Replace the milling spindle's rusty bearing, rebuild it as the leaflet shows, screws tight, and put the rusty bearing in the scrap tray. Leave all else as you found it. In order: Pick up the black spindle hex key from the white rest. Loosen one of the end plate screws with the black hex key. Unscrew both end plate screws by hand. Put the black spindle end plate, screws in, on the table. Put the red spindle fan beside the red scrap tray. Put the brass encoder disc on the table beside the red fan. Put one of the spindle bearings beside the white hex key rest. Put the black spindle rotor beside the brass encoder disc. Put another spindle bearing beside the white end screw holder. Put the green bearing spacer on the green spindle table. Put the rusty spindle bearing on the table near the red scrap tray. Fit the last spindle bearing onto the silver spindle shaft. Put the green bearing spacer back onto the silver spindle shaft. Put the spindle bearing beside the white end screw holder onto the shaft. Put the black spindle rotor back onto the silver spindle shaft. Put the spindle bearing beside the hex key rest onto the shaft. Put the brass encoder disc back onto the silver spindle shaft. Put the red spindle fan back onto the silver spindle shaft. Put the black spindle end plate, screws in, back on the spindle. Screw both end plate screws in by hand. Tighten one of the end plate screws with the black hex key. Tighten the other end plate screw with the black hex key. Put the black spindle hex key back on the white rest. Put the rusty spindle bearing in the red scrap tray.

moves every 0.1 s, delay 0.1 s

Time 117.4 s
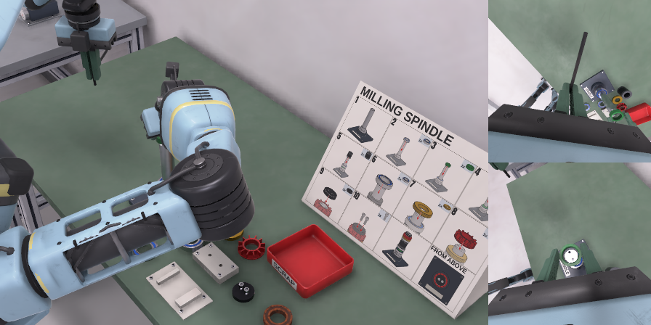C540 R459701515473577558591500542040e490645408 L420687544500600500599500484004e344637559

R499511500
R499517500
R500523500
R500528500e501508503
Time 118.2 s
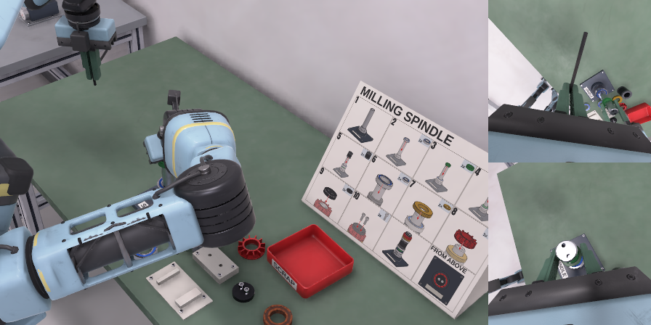C540 R459718515473577558591500542040e491652411 L420687544500600500599500484004e344637559

R500528500
R500521500
R500513500
R500506500
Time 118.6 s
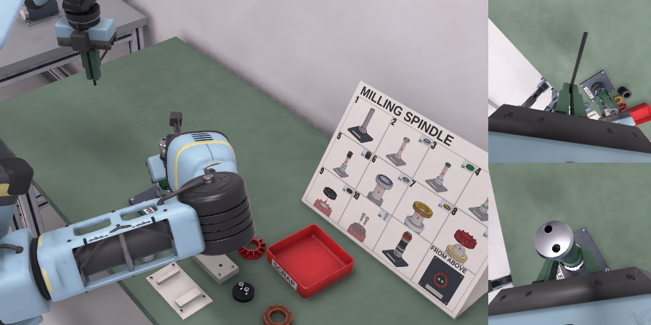C540 R459730515473577558591500542040e491659413 L420687544500600500599500484004e344637559

hold
hold
R500503500500500500517
hold
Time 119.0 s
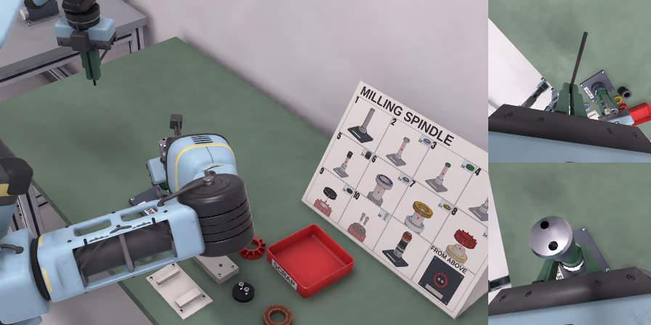C540 R459731515473576559591500542040e491659413 L419687544500600500599500484004e344637559

hold
hold
R502498497
R508489481
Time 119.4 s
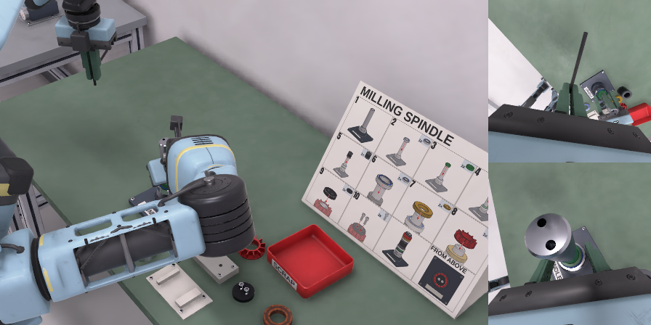C540 R459731515473576559591500542057e491660413 L420687544500600500599500484004e344637559

R516482464500500500513
R519489457e509492455
R519503458
R518512461
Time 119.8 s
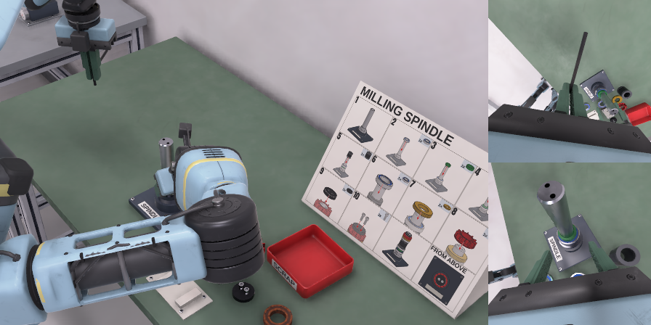C540 R466727500473576559591500542070e494656399 L420687544500600500599500484004e344637559

R516516465
R510526477
R505534489
R502527497
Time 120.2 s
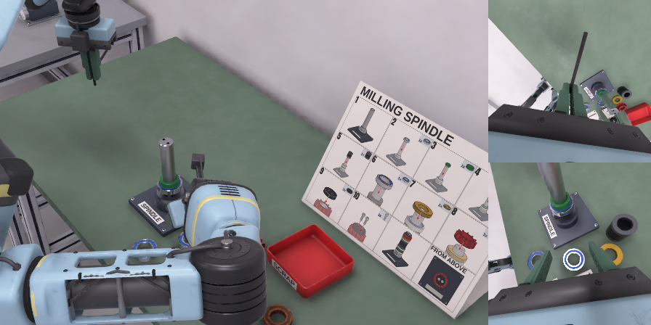C540 R472736487473576559591500542070e496662385 L420687544500600500599500484004e344637559

R501512500e500503504
R500503500
hold
hold
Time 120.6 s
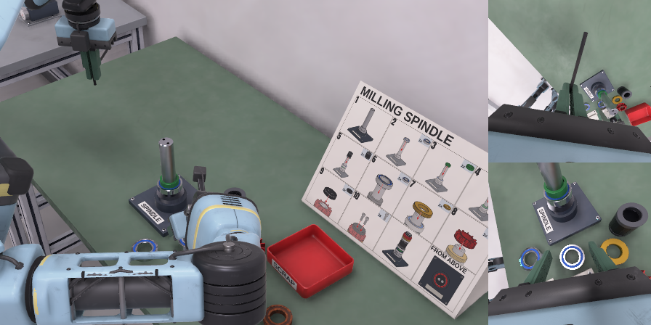C540 R472741487473576558591500542070e496665386 L420687544500600500599500484004e344637559

hold
R500512500
R500524500
R500521500
R500509500
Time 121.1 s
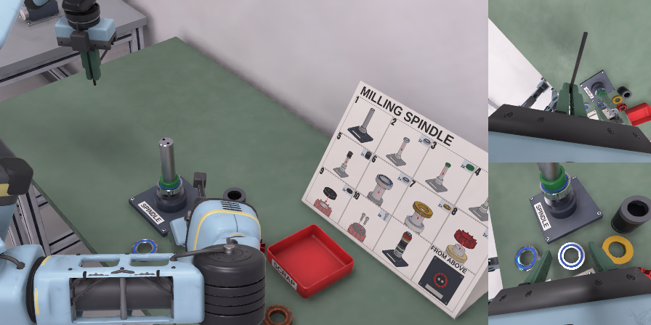C540 R472747487473577558591500542070e496668387 L419687544500600500599500484004e344637559

R500502500
hold
hold
R500500500500500500460
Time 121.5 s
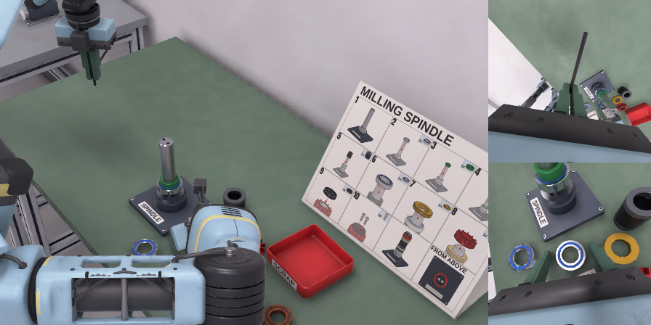C540 R472749487473577558591500542070e496669388 L420687544500600500599500484004e344637559

R500500500500500500460
R500500500500500500460
R500500500500500500490
R500500500500500500490
R500500500500500500490
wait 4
R500478500
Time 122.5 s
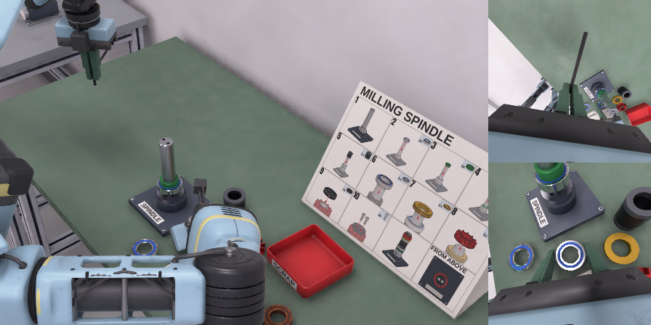C540 R472749487473577558591500542054e496669388 L420687544500600500599500484004e344637559

R499456501
R498445504e499470493
R496448507e498472499
R494450513
